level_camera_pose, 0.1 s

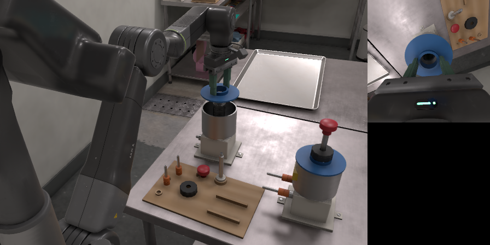R 100 530 1004, 0 100 0, -71 -1 -70, 55. Base. Camera 791, -2 55 84, 100 4 0
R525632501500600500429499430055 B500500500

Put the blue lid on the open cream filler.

R525634501500600500429500430049
